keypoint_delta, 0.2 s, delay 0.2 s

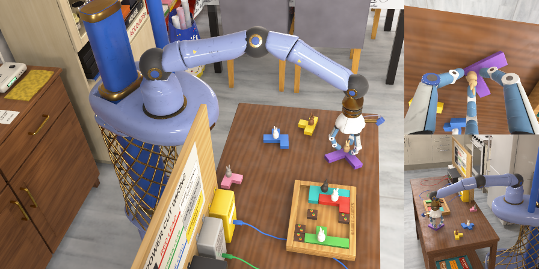R 368 1086 1061, 0 100 0, -63 0 -78, 34, tips 0 -25 146, 22 13 146, -22 13 147. Base. Camera 1122, -8 68 73, 99 11 0

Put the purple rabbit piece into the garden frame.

R500503501494499494504499506t500505500i495497500m505497500
